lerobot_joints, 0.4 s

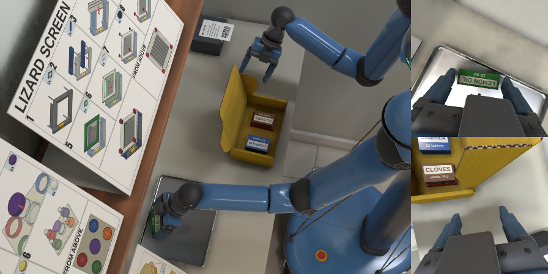R joints 12 1 112 29 -100 -98, 484 -194 979, 28 43 -86, 95 0 31, 76. L joints 13 21 73 -2 -64 4, 657 362 910, 48 15 -86, 30 -95 0, 93. Torso joints 777. Base. Camera 320 837 2506, 15 -44 -89, -96 -26 -3
{"right_j1.pos": 12.4, "right_j2.pos": 1.2, "right_j3.pos": 112.1, "right_j4.pos": 29.5, "right_j5.pos": -100.2, "right_j6.pos": -97.8, "right_grip.pos": 81, "left_j1.pos": 13.5, "left_j2.pos": 20.9, "left_j3.pos": 73.5, "left_j4.pos": -2.3, "left_j5.pos": -64.2, "left_j6.pos": 4.5, "left_grip.pos": 99, "t1.pos": 777.3, "forward.pos": 0.0, "left.pos": 0.0, "turn_left.pos": 0.0}

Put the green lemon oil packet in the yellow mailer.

{"right_j1.pos": 12.4, "right_j2.pos": 1.2, "right_j3.pos": 112.1, "right_j4.pos": 29.5, "right_j5.pos": -100.2, "right_j6.pos": -97.8, "right_grip.pos": 81, "left_j1.pos": 13.5, "left_j2.pos": 20.8, "left_j3.pos": 72.6, "left_j4.pos": -2.3, "left_j5.pos": -63.3, "left_j6.pos": 4.5, "left_grip.pos": 93, "t1.pos": 777.3, "forward.pos": 0.0, "left.pos": 0.1, "turn_left.pos": 0.0}
